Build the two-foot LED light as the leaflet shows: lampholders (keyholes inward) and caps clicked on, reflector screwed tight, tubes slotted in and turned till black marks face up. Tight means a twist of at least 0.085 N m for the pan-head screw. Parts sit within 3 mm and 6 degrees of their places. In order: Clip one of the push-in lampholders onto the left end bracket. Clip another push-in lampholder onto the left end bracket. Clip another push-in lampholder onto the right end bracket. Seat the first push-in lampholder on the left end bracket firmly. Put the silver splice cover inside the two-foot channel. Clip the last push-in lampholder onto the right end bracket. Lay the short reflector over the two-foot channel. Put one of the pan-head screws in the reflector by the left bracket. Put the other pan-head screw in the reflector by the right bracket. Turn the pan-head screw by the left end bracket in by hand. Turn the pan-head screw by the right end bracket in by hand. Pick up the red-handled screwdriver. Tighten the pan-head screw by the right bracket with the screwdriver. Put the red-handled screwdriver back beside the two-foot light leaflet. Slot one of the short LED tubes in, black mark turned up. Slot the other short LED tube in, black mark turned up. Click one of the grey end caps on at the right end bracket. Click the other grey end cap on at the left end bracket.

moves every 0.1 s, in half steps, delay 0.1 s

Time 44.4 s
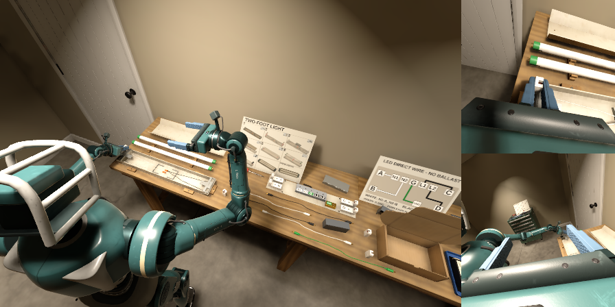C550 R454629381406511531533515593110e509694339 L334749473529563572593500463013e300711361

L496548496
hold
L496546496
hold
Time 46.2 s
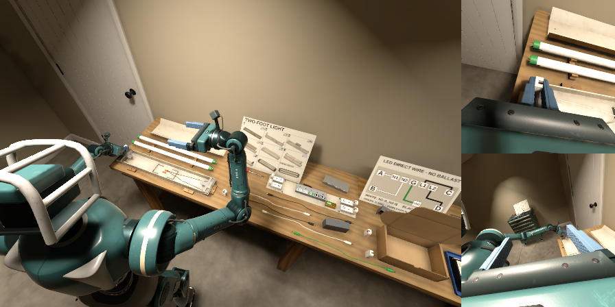C550 R454629382406511531533516593110e509694339 L334749473528565571593500463013e300710362

hold
hold
L500500500500500500500
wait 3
L500500500500500500512
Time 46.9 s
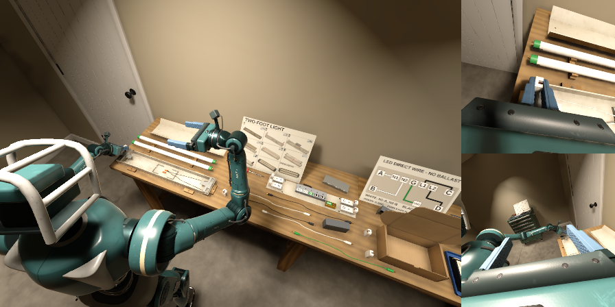C550 R454629382406511531533516593110e509694339 L334749473528565570593500463013e300710362

hold
hold
hold
L500492498498500502500
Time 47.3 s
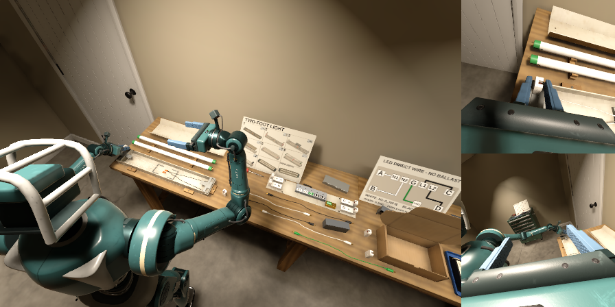C550 R454629382406511531533516593110e509694339 L334749473528565570593500463025e300710362

L496472490
L507454478498504502520
L536452458498514500500
L564462445500522500500
